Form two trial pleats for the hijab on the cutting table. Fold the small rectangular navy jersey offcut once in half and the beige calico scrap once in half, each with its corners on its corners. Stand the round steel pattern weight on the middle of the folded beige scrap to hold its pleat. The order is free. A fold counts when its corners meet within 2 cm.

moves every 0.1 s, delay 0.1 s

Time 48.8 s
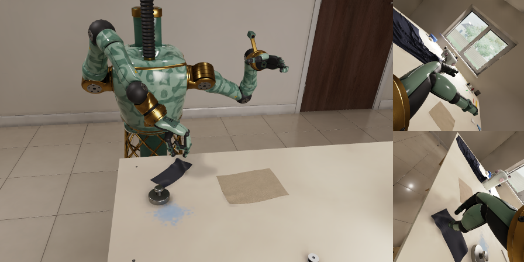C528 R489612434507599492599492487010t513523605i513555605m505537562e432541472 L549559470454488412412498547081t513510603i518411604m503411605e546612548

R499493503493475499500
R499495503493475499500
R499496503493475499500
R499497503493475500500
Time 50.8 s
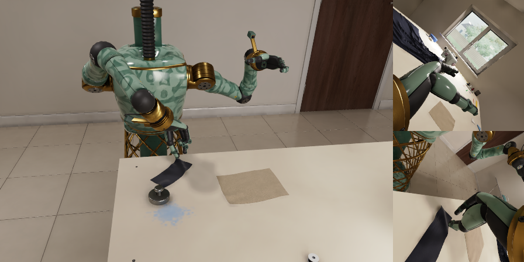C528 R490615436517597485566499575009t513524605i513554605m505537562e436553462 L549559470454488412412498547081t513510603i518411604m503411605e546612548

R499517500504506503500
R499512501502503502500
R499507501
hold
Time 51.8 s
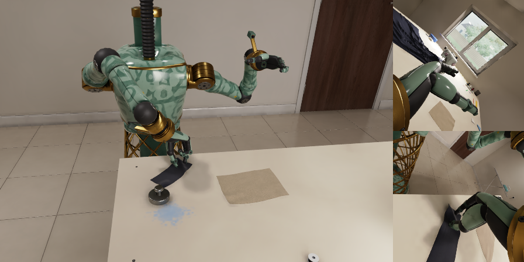C528 R490621436511599489573499568009t512524604i513554605m505537562e438557460 L549559471454488412412498547081t513510603i518411604m503411605e546612548

Ri501494500
Rt501505500i501493500
R498502500500500500500t501505500i501493500
Rt501505500i501492499
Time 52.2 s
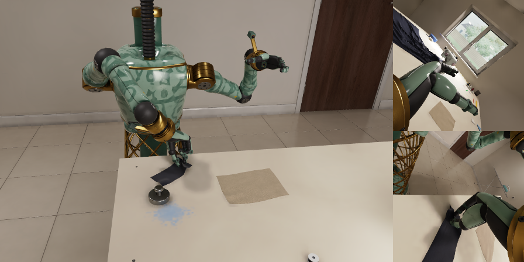C528 R490621436512599490573499568000t512531605i513549607m505537562e438557460 L549559471454488412412498547081t513510603i518411604m503411605e546612548

R498503500t500505500i501491498
Rt500505500i501491498
Ri501495499
Rt501509497i502488496
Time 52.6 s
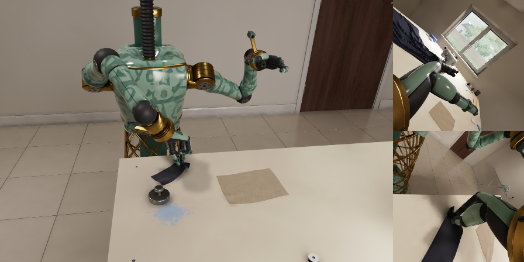C528 R490621436512599489573499568000t512533605i514545606m505537562e438557460 L549559471453488412412498547081t513510603i518411604m503411605e546612548

R499503501t503517493i504480492m500500497
Rt503524489i505474487
hold
Rm500500497
hold
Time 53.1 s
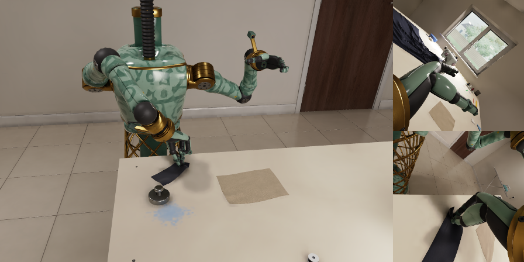C528 R490621436511599489573499568000t512533605i514544606m505537559e438557460 L549559471454488412412498547081t513510603i518411604m503411605e546612548

Rm500500497
hold
R499500501501502499500m500500498
R499497501501507499500m500500498
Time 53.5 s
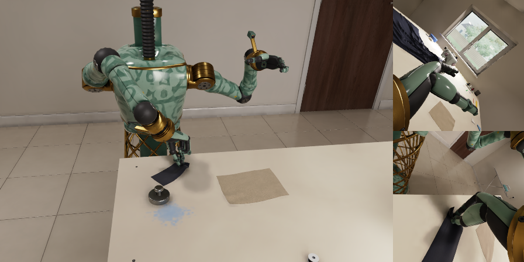C528 R490621436512599490574498567000t512533605i514544606m505537556e438557460 L549559470454488412412498547081t513510603i518411604m503411605e546612548

R498492500502512498500m500500498
R497488500503515497500t502518493i503481492m500500498
R496487500504517496500t502512496i502486495m500501498
R496486498504517495500
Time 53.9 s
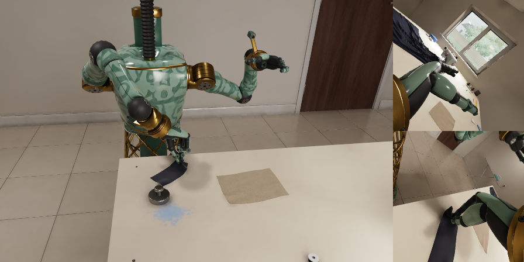C528 R489617435513599491587492549000t512533605i514544606m505537553e434551463 L549559470454488412412498547081t513510603i518411604m503411605e546612548

R494487496506515493500
R492488493509513490500
R490490490510510488500t502514495
R488493489510507487500t502515495i502488495
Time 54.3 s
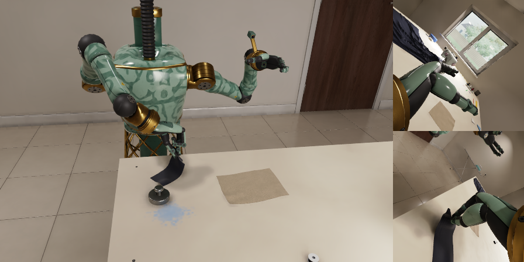C528 R487611432526596500592475529000t512532606i514542605m505538552e426549461 L549559470454488412412498547081t513510603i518411604m503411605e546612548

R488497489510506486500e476516483
R489502489510506486500i501488495
R489506490511506486500
R489509491511505486500t505512496i500492496
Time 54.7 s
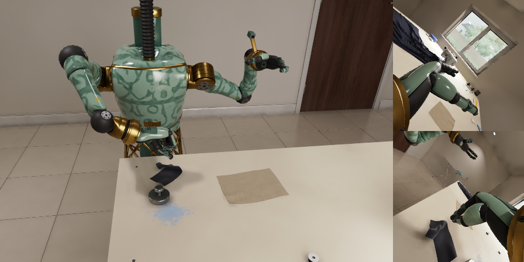C528 R483611427547587512586452514000t508537604i516535603m505538552e415557454 L549559470454488412412498547081t513510603i518411604m503411605e546612548

R491511492509505487500t506514495i501490495
R493512494507504490500t505499501i498507502m500500501
R495510497505503493500t506499501m500499504
Rm500499506
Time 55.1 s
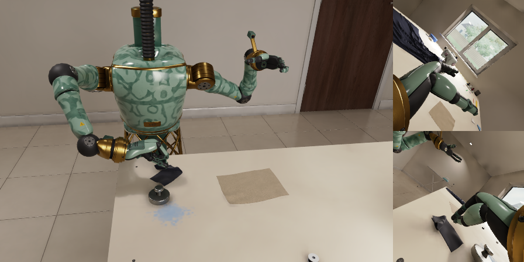C528 R480616424561577518578437502000t507537604i515539604m505538554e410567450 L549559470454488412412498547081t513510603i518411604m503411605e546612548

Rt508519492i503485492m500499502
Rt507511497i502491497m500500498
Rt505503499i501500500
R499499501498498501500t505499500i500503501m500500499
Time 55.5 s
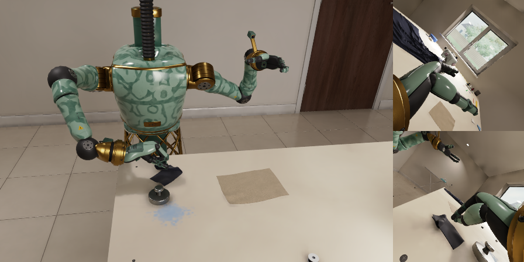C528 R480616424562577518578437502000t508540603i517538604m505537555e410567449 L549559470454488412412498547081t513510603i518411604m503411605e546612548

R500496502494494503500t504492501i499507502m500499503
R500493503489489504500t504486501i499516503m500499506
R500491504485485506500t504485501i500519503m500499506
R500492505483483508500i498516501m500501505
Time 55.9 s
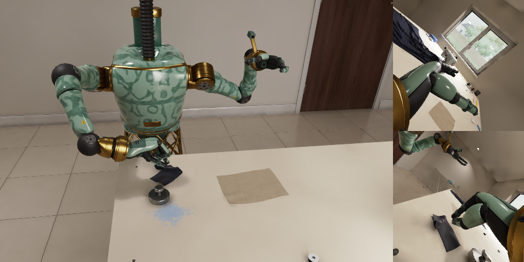C528 R480614425554583515580444524001t511527604i516547607m505536560e415564450 L549559470454488412412498547081t513510603i518411604m503411605e546612548

R501493505482482508500t501495500m500501503
R500495505481482507500i498504498
R500496505482482507500
R500497506482482508500
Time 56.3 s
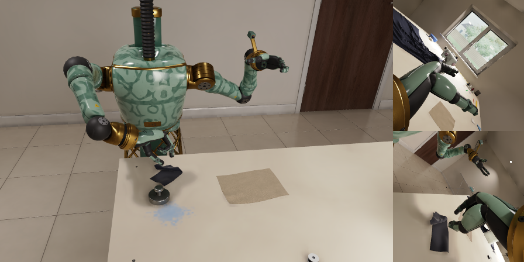C528 R481611426541591503573465558011t512523604i514556606m505537563e422560453 L549559470454488412412498547081t513510603i518411604m503411605e546612548

R499498506482482508500t501500500e521492509
R499499506483483507500e520492510
R499499505485486505500e515493509
R499500504489489504500
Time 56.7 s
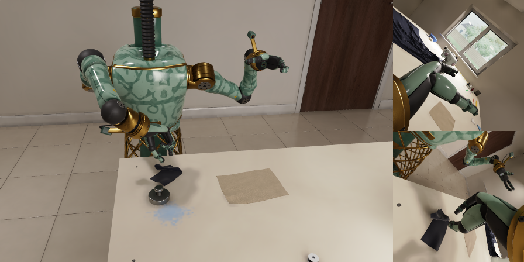C528 R480611428532594489560489579011t513522604i513556606m505537563e429557456 L549559470454488412412498547081t513510603i518411604m503411605e546612548

R499500504492492503500
R499500503495496502500
hold
hold
